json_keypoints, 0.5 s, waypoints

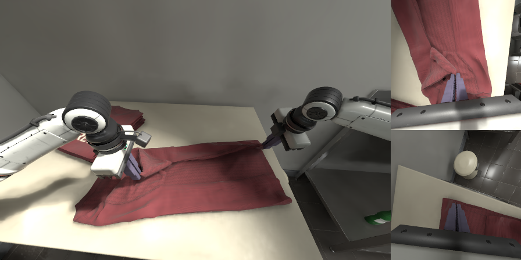R 505 -290 61, 34 -1 -94, -94 -9 -34, 3. L 372 193 67, 8 0 -100, -100 -2 -8, 4. Base. Head 0 42. Camera 154 0 460, 74 0 -67, 0 -100 0
{"right": {"points": [463.7, -289.6, 173.4, 515.6, -289.2, 64.5, 494.1, -291.2, 56.7]}, "left": {"points": [362.4, 193.0, 187.0, 359.7, 192.9, 66.4, 383.9, 193.4, 68.3]}, "base": [0.0, 0.0, 0.000], "head": [0.000, 0.734]}

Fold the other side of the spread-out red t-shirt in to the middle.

{"right": {"points": [454.1, -289.0, 155.2, 504.6, -288.9, 45.9, 485.8, -290.7, 39.1]}, "left": {"points": [359.4, 196.8, 172.6, 352.7, 197.3, 52.0, 379.1, 195.9, 53.5]}, "base": [-0.2, 0.0, 0.000]}
